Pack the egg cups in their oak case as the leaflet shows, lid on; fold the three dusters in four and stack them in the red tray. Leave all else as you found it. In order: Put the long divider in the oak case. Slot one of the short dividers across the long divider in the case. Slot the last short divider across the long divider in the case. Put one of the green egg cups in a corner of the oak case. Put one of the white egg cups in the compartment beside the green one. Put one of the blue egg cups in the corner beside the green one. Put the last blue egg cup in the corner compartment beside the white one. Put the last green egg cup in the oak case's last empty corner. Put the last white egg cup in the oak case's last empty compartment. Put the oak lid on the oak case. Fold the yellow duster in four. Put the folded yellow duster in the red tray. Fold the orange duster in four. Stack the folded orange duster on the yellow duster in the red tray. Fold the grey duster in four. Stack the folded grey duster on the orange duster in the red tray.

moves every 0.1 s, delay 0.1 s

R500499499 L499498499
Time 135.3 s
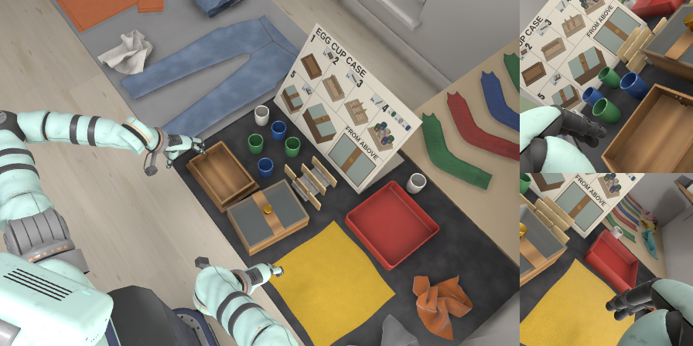C564 R504757304500600500588500548081t513490603i518589604m503590605e518667244 L454768389500600500412500452080t513510603i518411604m503410605e359715376

R499498499
Re500501499 L500497498e501500500
R499498498 Le502503501
R500498498e502504497 Le500505500
Re502504496 L499497499e499506500
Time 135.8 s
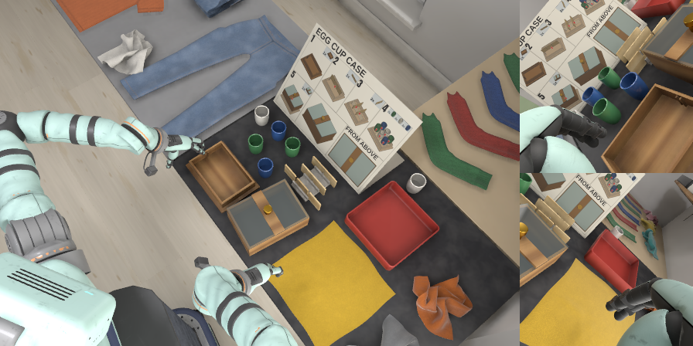C564 R504757304500600500588500548081t513490603i518589604m503590605e518668244 L454768389500600500412500452080t513510603i518411604m503410605e359715377

R500498499e502506496 Le499509500
R499497499e502507496 Le500513500
Re502507495 L500497499e500515500
Re502508495 Le500517500
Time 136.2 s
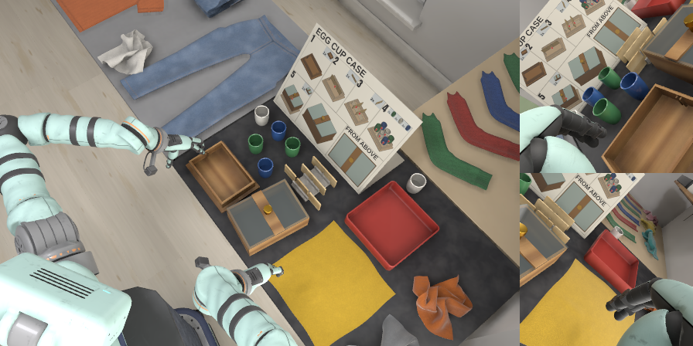C564 R504757304500600500588500548081t513490603i518589604m503590605e519670242 L454768389500600500412500452080t513510603i518411604m503410605e359719376

Re502509495 Le501519500
Re502510495 Le501519500
Re503511494 Le502520500
Re503512494 Le503520501
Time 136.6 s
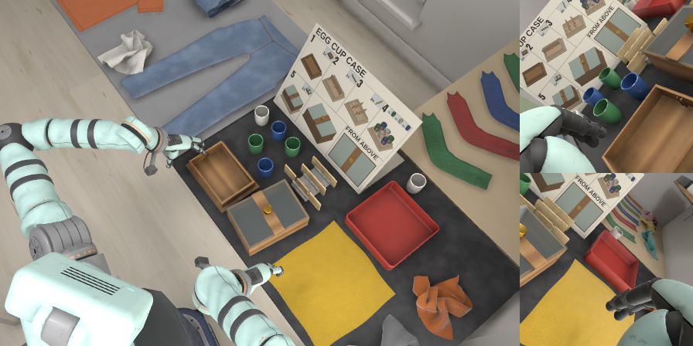C564 R504757304500600500588500548081t513490603i518589604m503590605e520674239 L454768389500600500412500452080t513510603i518411604m503410605e359728376

Re503512494 Le504520501
R500499499e503513495 L500499499e504520502
Re502512496 Le504518502
Re502511497 Le504514502
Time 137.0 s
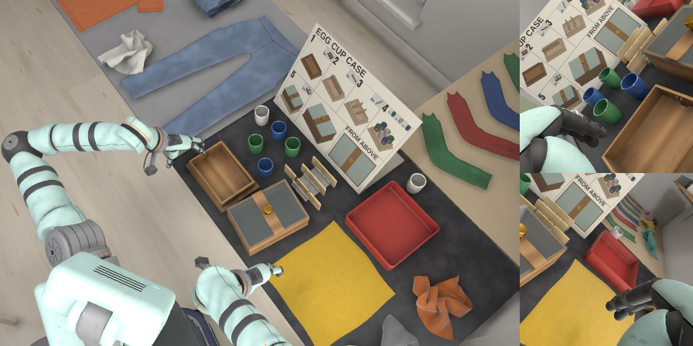C564 R504757304500600500588500548081t513490603i518589604m503590605e521679237 L454768389500600500412500452080t513510603i518411604m503410605e360737376

R499499498e502509498 L499499498e504510502
R499500498e502507499 Le503506501
hold
hold
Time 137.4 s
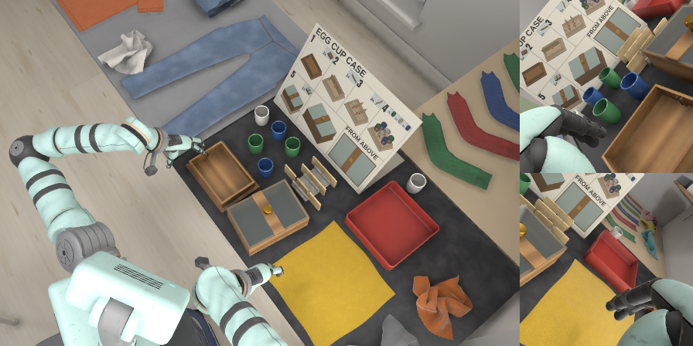C564 R504757304500600500588500548081t513490603i518589604m503590605e522683235 L454768389500600500412500452080t513510603i518411604m503410605e361742376

hold
R500500499
hold
hold
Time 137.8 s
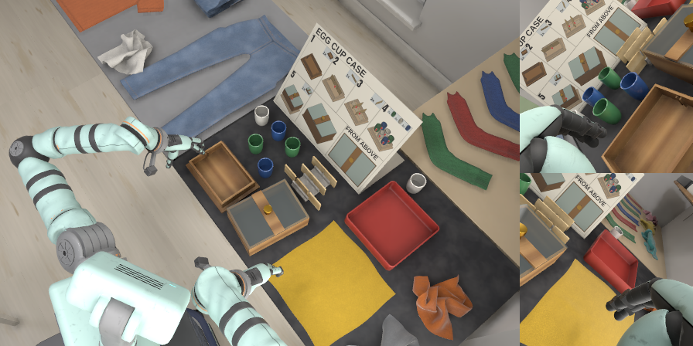C564 R504757304500600500588500548081t513490603i518589604m503590605e522683235 L454768389500600500412500452080t513510603i518411604m503410605e361742376

L506499498t500499500i500501500
L514499498500499500500t500493502i500504501m500503500
L520499497t500498501i500501501m500502500
L525498497501499500500t500495501i500505501m500505500
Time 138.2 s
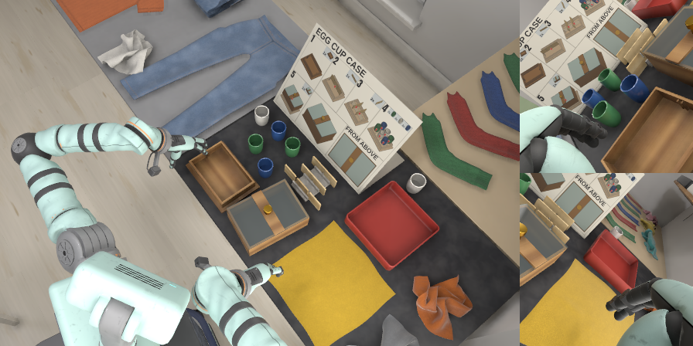C564 R504757304500600500588500548081t513490603i518589604m503590605e522683235 L457768388500600500412500452080t513509604i518413605m503411605e364740378

L527498496501498500500t500496500i500505500m500505500
L527498496500498499500i500503500m500505500
L527498496i500499499m500505500
L527498496500499499500t500495500i500500498m500505500
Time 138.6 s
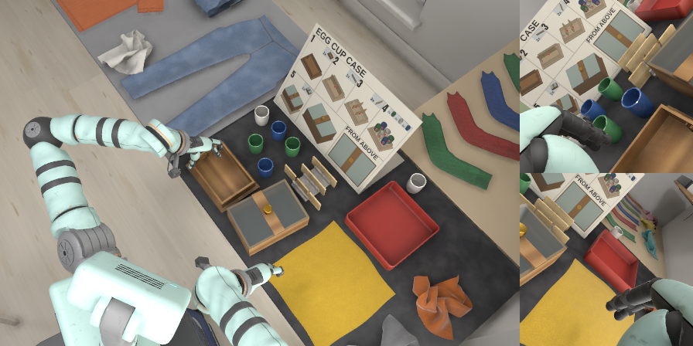C564 R504757304500600500588500548081t513490603i518589604m503590605e522683235 L470768388500600500414500450072t513504604i518421607m504417605e377728385

L527498497500498500500t500494499i500504498m500505500
L527498496t500505499i500498499m500505500
L527498496501498499500t500508499i500490499m500505500
L526498496m500505500
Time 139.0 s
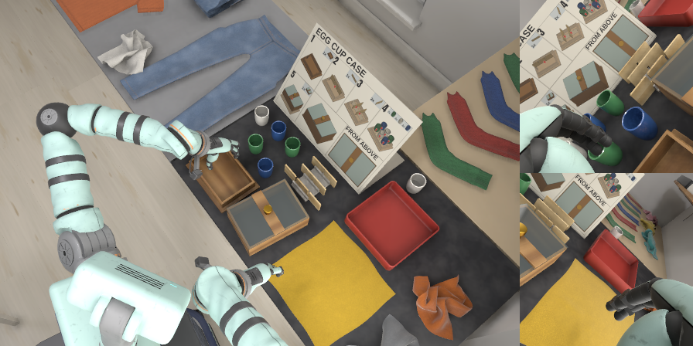C564 R504757304500600500588500548081t513490603i518589604m503590605e522683235 L481768387499600499415499448064t513499605i517423606m504423605e387719386

L526498496500499499500m500505500
L527498497500499499500t500501500m500505500
L527498497500498499500m500505500
L527497496m500505500
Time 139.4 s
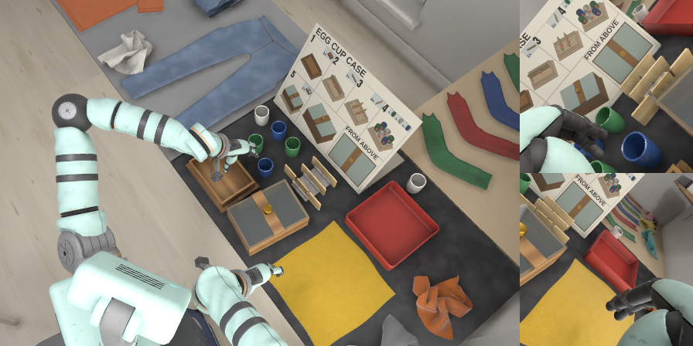C564 R504757304500600500588500548081t513490603i518589604m503590605e522683235 L493768386499600500416499446073t513507604i518413605m504429605e401709385

L527497496501498500500m500505500e531490494
L526498496m500505500e532492493
L526499497500499499500m500505500
L526499497500499499500m500505500
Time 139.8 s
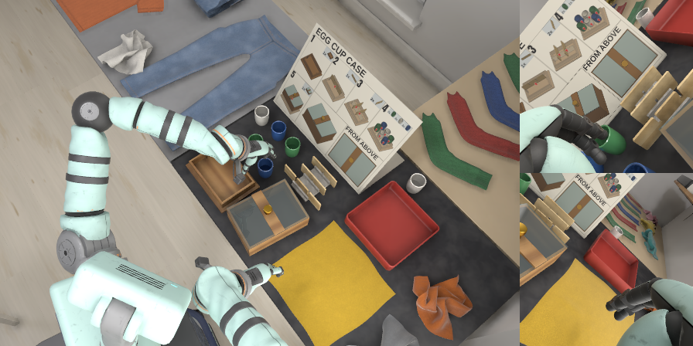C564 R504757304500600500588500548081t513490603i518589604m503590605e522683235 L507768385499600500417499444070t513507604i518413605m504435605e417703381

L526501495500498499500m500505500
L525504495m500505500e529503493
L524507496501499499500t500493501i500505501m500501499e527509496
L523510496t500481502i500513503m500504498e526515499
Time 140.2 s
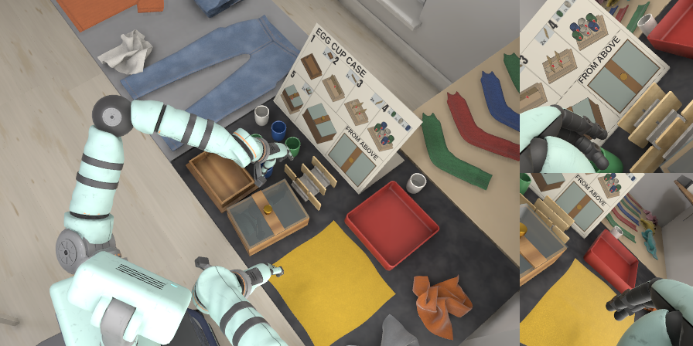C564 R504757304500600500588500548081t513490603i518589604m503590605e522683235 L517769384499600500419499442067t513507604i518413605m504441605e427702378

L523511494500499499500t500496500i500505500m500502500e522530507
L517510495t500496499i500506499e516542514
Re502502500 L508505500500499499500t500497498i500506498e507532510
Lt500493499i500509499e502513504
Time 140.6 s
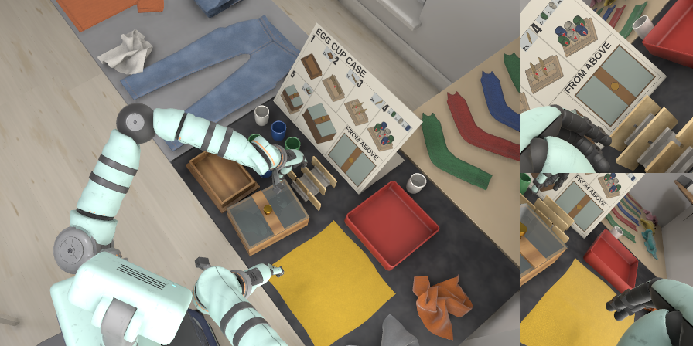C564 R504757304500600500588500548081t513490603i518589604m503590605e522683235 L527774382499600500419499441052t513497605i518422606m504443605e436713381

Lt500490500i500512500
Lt500488500i500513500
Lt500488500i500512500
Lt500491498i500505499m500503499
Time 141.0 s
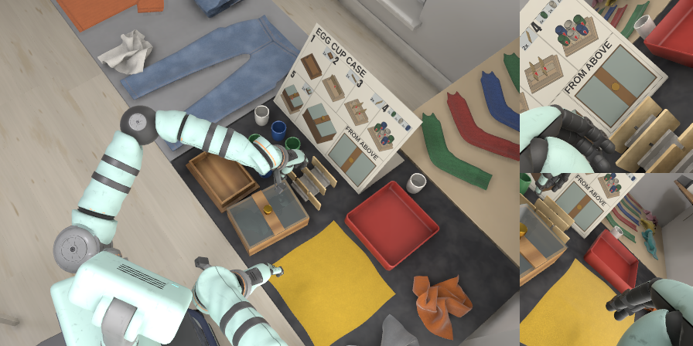C564 R504757304500600500588500548081t513490603i518589604m503590605e522683235 L527774383500600500420500441035t513487605i517435605m504444605e435716382

L499498499t502479494i500512497m500507498
L499497498t500498500i500502500m500499500
Lt500495500i500504500m500501500
Lt501488497i500509498m500503499
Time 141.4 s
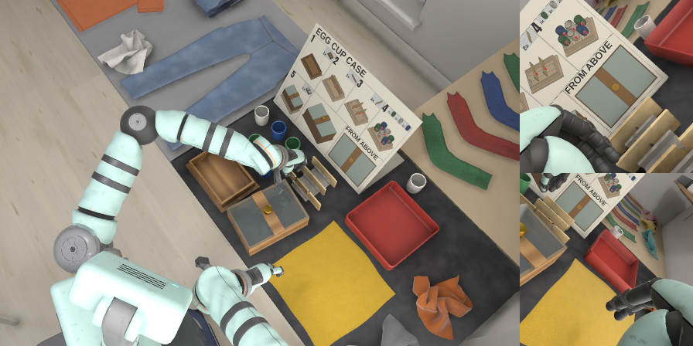C564 R504757304500600500588500548081t513490603i518589604m503590605e522683235 L527774383500600500420500441013t514472603i517446604m504446604e435716382

L499498498t499505502i500498501m500498501
Lt499508502m500496501
L499497500501499500500
L497493505502499500500
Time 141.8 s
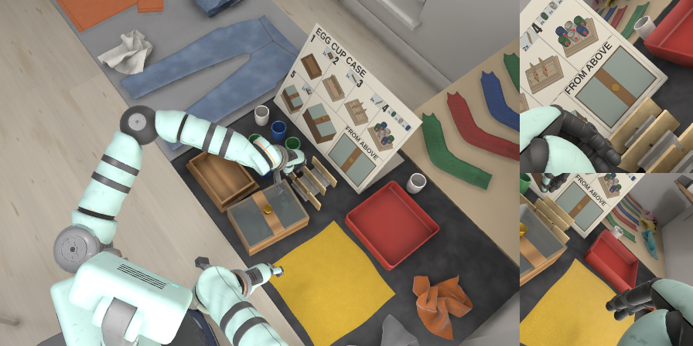C564 R504757304500600500588500548081t513490603i518589604m503590605e522683235 L527774383500600500420500441014t513473604i518446605m504445605e435716382

L493486512504498500500
L488478522506497499500e490489500
L482470530509495499500e483484500
L475462538510493499500e480483500
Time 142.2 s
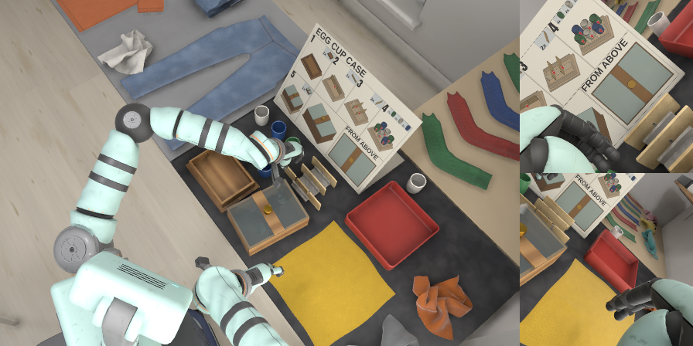C564 R505757304500600500588500548081t513490603i518589604m503590605e522683235 L524769389501600506422504438021t513478605i517443605m504443605e432713382

L468458544511492499500e473484501
L461455547511490499500e467486501
L452455548510488499500e463489501
L445459548508487499500e459494501
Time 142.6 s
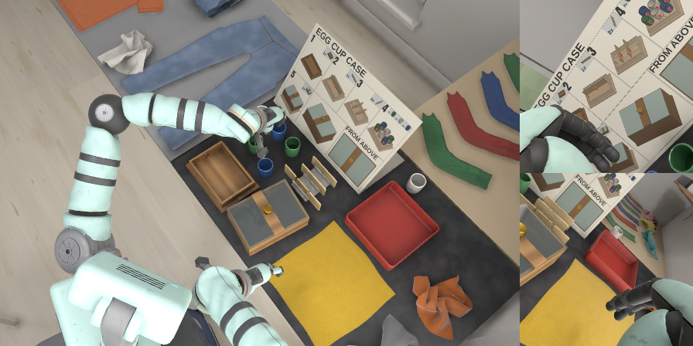C564 R504757304500600500588500548081t513490603i518589604m503590605e522683235 L511752408501598521430516431022t513478605i517443605m504443605e418706383

L440466545505487498500e458501502
L439478539502488498500e459511504
L444492532499490499500e463520505
L452505524496492499500e470527507
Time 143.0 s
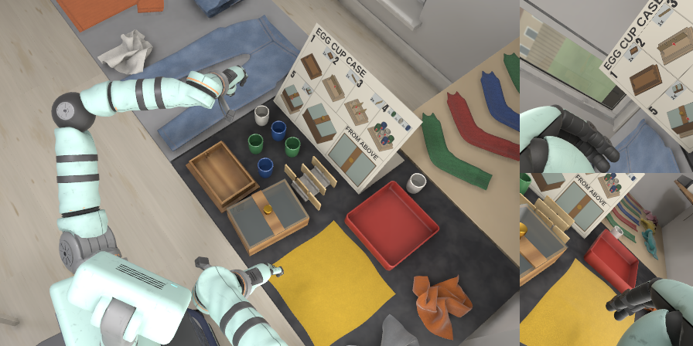C564 R504757304500600500588500548081t513490603i518589604m503590605e522683235 L485738428500596528444523420022t513478605i517443605m504443605e398708384

L464517515493495499500e478533509
L478525506491499500500e489536510
L494530496490503500500e499539511
L509532487490506500500e509537511
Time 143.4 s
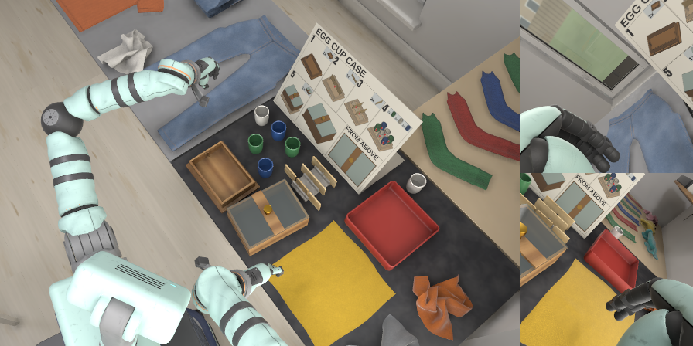C564 R504757304500600500588500548081t513490603i518589604m503590605e522683235 L469745435501598518450516415022t513478605i517443605m504443605e387724388

L520530480491509501500e516534511
L529524474493512501500e522532509
L533518470495514500500e527529508
L534512468496514500500e531525507
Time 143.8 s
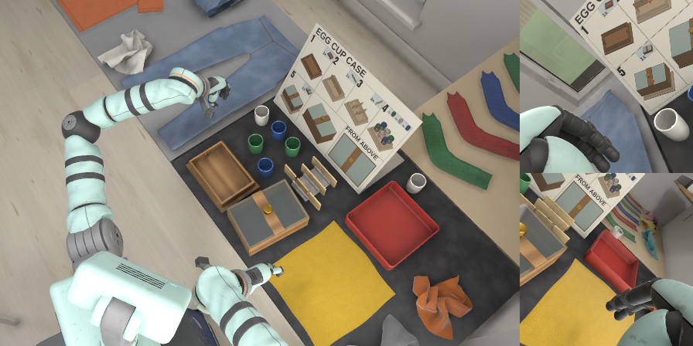C564 R504757304500600500588500548081t513490603i518589604m503590605e522683235 L480759426501600504437504423022t513478605i517443605m504443605e396742393

L532508470497513501500e531520505
L528503473499511501500e527514503
L521500477499509500500
L514500483499507500500
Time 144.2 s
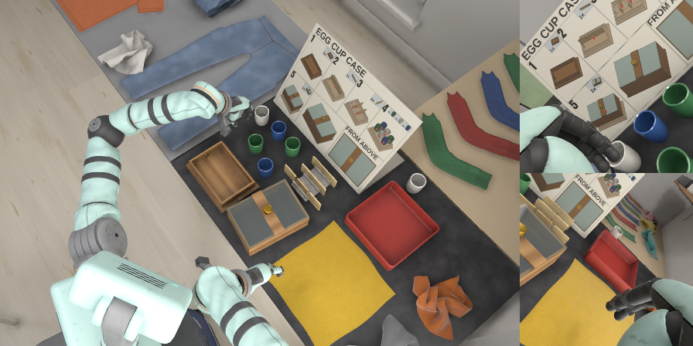C564 R505757304500600500588500548081t513490603i518589604m503590605e522683235 L492763415500600501425500434022t513478605i517443605m504443605e405747395

L508499490
L502498496500501499500
hold
L499498499
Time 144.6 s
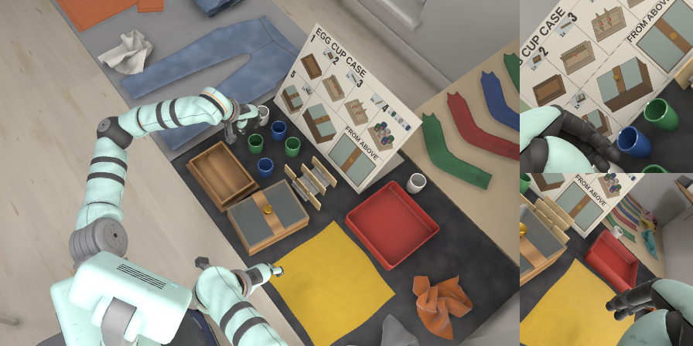C564 R504757304500600500588500548081t513490603i518589604m503590605e522683235 L496764411500600500421500439022t513478605i517443605m504443605e409748395

hold
L501498497
L505500494
L511502490i500501500m500501500
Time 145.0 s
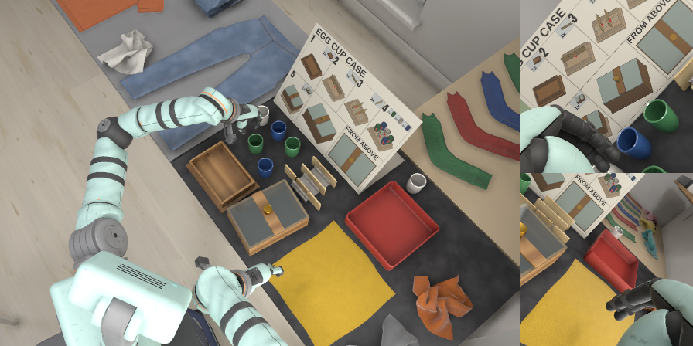C564 R504757304500600500588500548081t513490603i518589604m503590605e522683235 L497764410500600500421500439022t513478605i517443605m504443605e409748395

L518503485
L522504482t500499500
L523505480
L523504480i500501500
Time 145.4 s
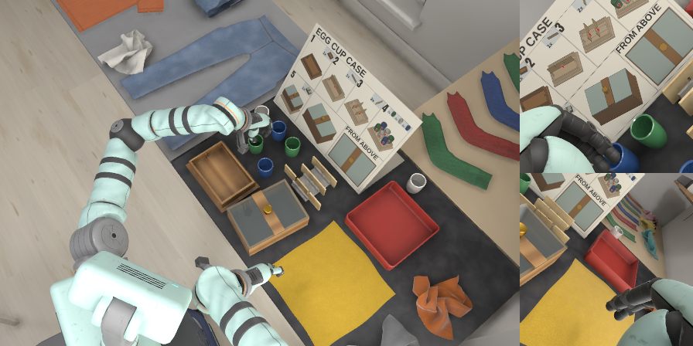C564 R504757304500600500588500548081t513490603i518589604m503590605e522683235 L505766404500600500421500439021t513477605i517444605m504444605e417750395

L523504480
L523504481t500499500
L523504481m500501500
L523504480i500501500m499500500e528510491
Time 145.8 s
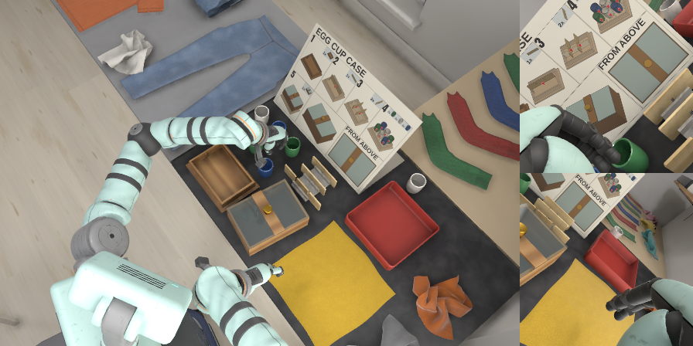C564 R504757304500600500588500548081t513490603i518589604m503590605e522683235 L517769395500600500421500439019t513476605i517445605m504444605e431753393

L523505480m500501500
L523505481t500499500m499500500
L523506481m500501500
L521508482
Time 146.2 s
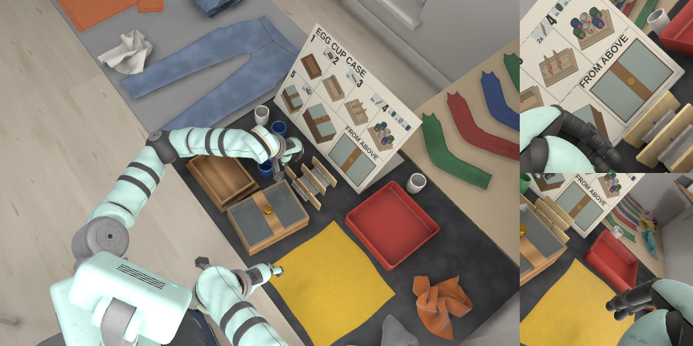C564 R504757304500600500588500548081t513490603i518589604m503590605e522683235 L527772388500600500421500439018t513476605i517446605m503445605e439756390

L517512485
L513516488
L508521491
L505524495
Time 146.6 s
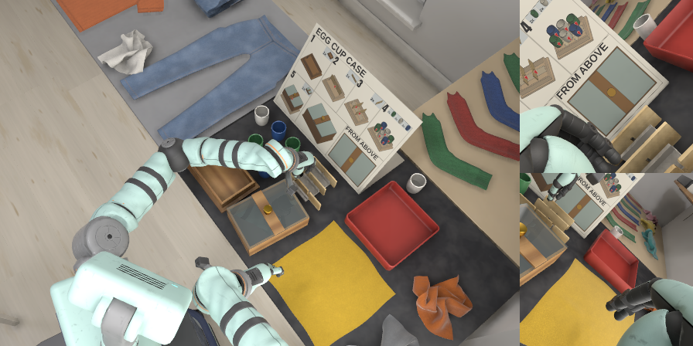C564 R504757304500600500588500548081t513490603i518589604m503590605e522683235 L534779383500600500421500439017t513475604i517446605m503446605e447759386

L503520496
L501513497
L500505498
hold
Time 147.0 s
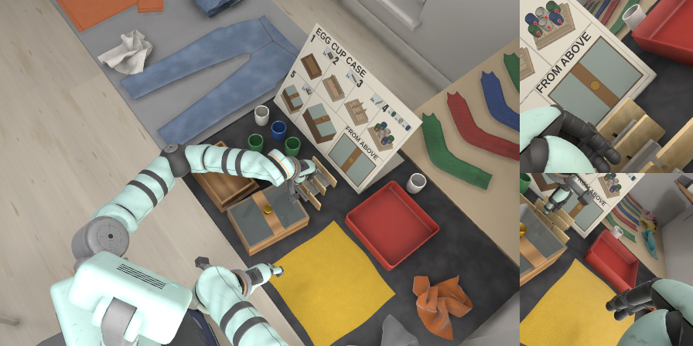C564 R504757304500600500588500548081t513490603i518589604m503590605e522683235 L536787382500600500421500439017t513475604i517446605m503446605e447764384

hold
hold
L499501499
L499503499
L500504499
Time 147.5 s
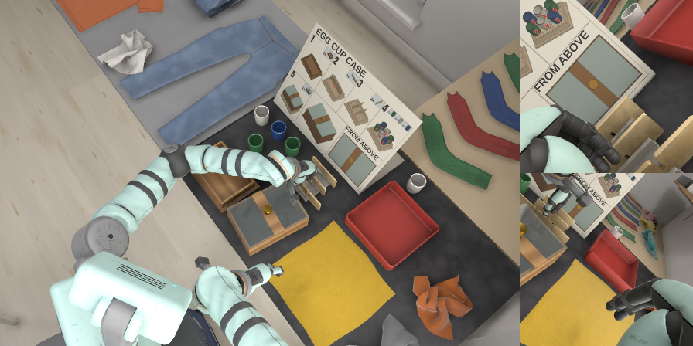C564 R504757304500600500588500548081t513490603i518589604m503590605e522683235 L536788382500600500421500439017t513475604i517446605m503446605e447765384

L500504499
L499503498
L499503498
L499504499
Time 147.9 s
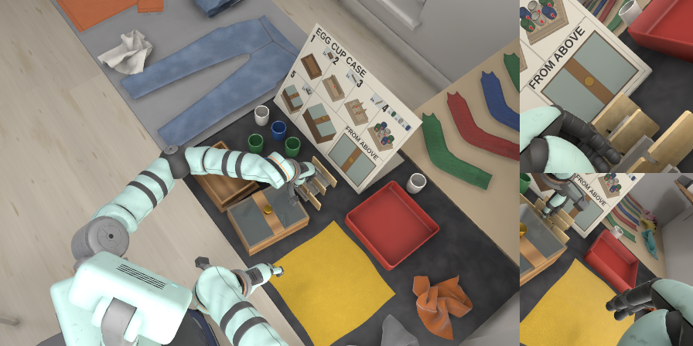C564 R504757304500600500588500548081t513490603i518589604m503590605e522683235 L536791381500600500421500439017t513475604i517446605m503446605e447766384

L499504499
L499504499501500500500
L500503499
L500503499
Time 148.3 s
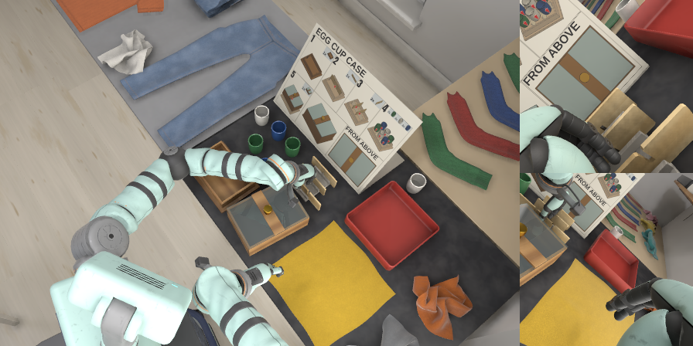C564 R504757304500600500588500548081t513490603i518589604m503590605e522683235 L536793382500600500421500439017t513475604i517446605m503446605e446767384

L499503499
L499501499
hold
hold
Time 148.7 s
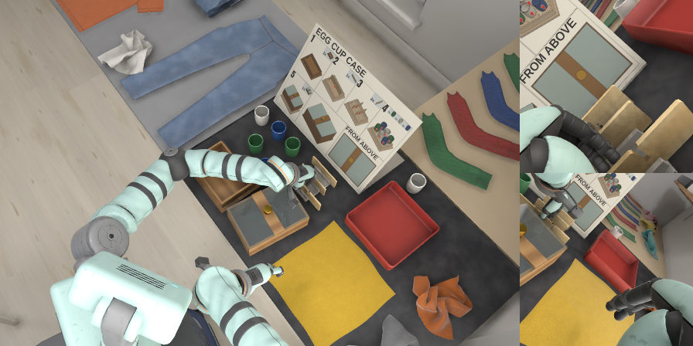C564 R504757304500600500588500548081t513490603i518589604m503590605e522683235 L536795382500600500421500439017t513475604i517446605m503446605e446768383

Lt500495500i500505500m500505500
hold
Lt500495500i500505500m500505500
Lt500495500i500506500m500505500
Lt500496500i500505500m500505500
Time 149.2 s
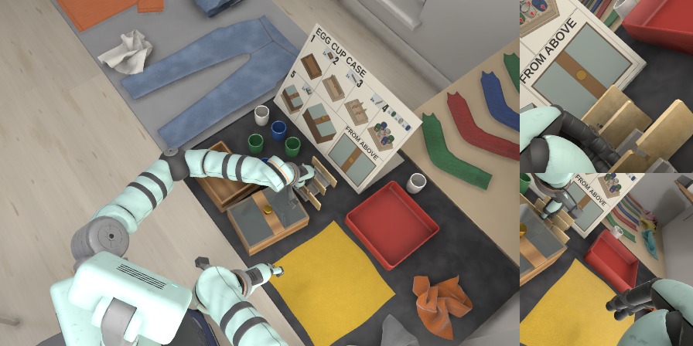C564 R504757304500600500588500548081t513490603i518589604m503590605e522683235 L536795382500600500421500439007t513470605i517451606m503451605e446768383

Lt500495500i500506500m500505500
Lt500499500m500505500
Lt501491496i500507497m500502498
Lt502481492i499512494m501505497
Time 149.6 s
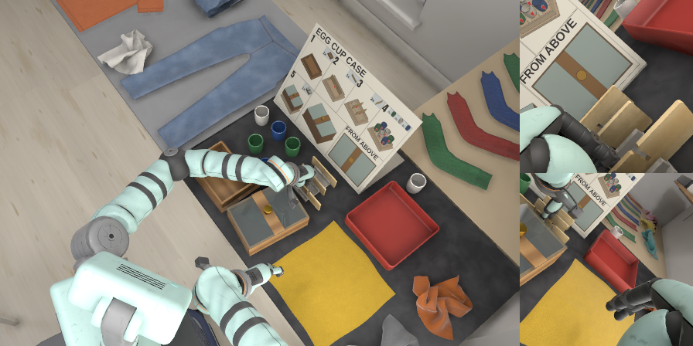C564 R504757304500600500588500548081t513490603i518589604m503590605e522683235 L536795382500600500421500439001t513469605i518455606m503455606e446768383

Lt503472486i499516491m501507495
Lt503474487
Li499517491m500508496
hold
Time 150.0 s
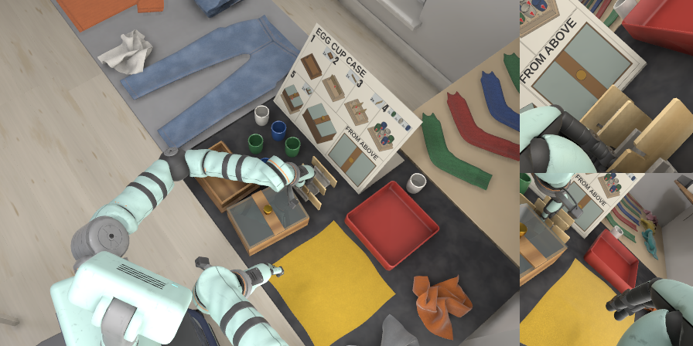C564 R504757304500600500588500548081t513490603i518589604m503590605e522683235 L536795382500600500421500439000t513466604i516456605m504455605e446768383

hold
L499494499
L499490499
L499488499
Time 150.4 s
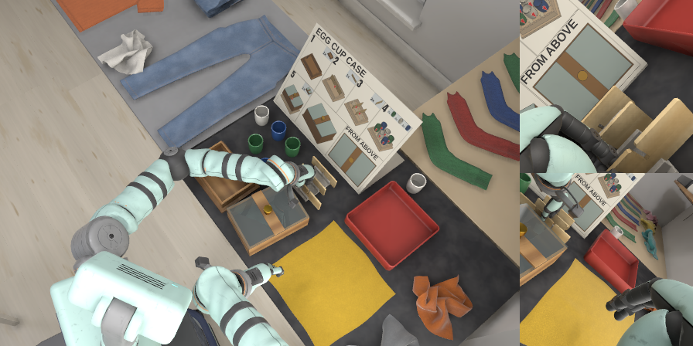C564 R504757304500600500588500548081t513490603i518589604m503590605e522683235 L536794382500600501421500439000t513466604i518456605m503455605e446768383

L500488499
L500489499
L499489499
L499485499
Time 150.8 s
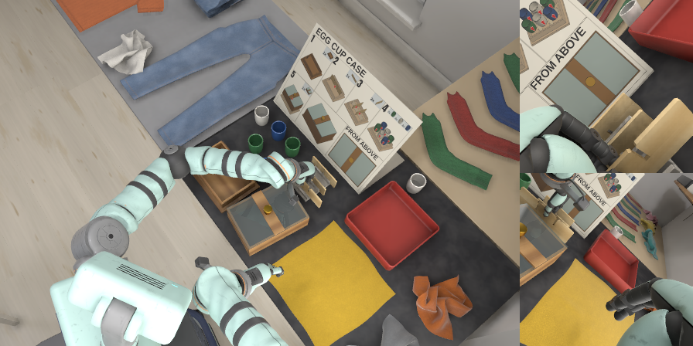C564 R504757304500600500588500548081t513490603i518589604m503590605e522683235 L536789382500600501421500439000t513466604i518456605m503455605e447766384

L499481499
L499476499
L498471500
L495472501
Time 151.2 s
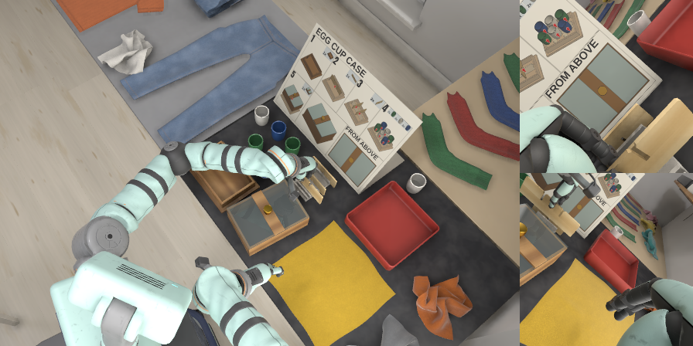C564 R504757304500600500588500548081t513490603i518589604m503590605e522683235 L536781382500600500421500439000t513466604i518456605m503455605e448762385

L491476501
L483484502
L477490503
L473495504
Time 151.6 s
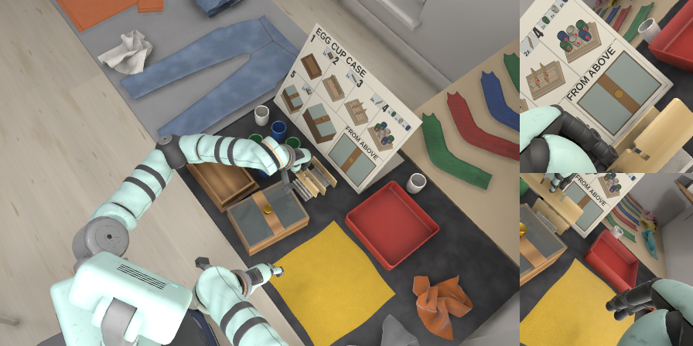C564 R504757304500600500588500548081t513490603i518589604m503590605e522683235 L530773383500600501421501439000t513466604i518456605m503455605e446757387

L470497505
L469499505
L470499504
L470498504
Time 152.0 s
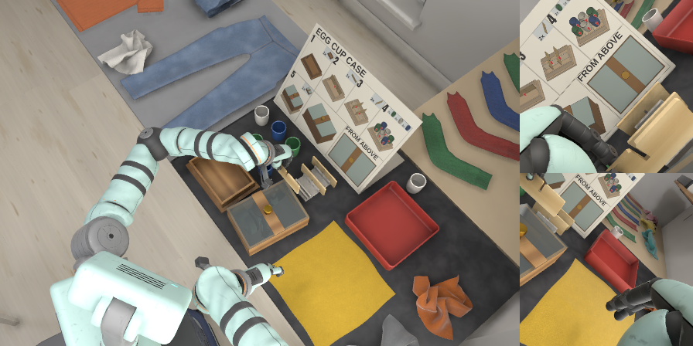C564 R504757304500600500588500548081t513490603i518589604m503590605e522683235 L517772386501600501421501439000t513466604i518456605m503455605e434755392

L469499505e472498505
L469499505
L470498504
L470498504
